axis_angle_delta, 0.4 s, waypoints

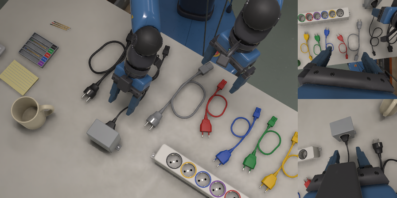R 615 -115 892, 57 -19 -80, -38 -93 -5, 54. L 510 127 1035, 29 -15 -95, -58 -81 -5, 94. Camera 908 46 1962, -29 -8 -95, -26 96 0

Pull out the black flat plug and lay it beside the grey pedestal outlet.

right position: 0.5 -0.1 -0.5; rotation: -0.60 -0.06 0.80 5.0
left position: 0.0 0.0 0.0
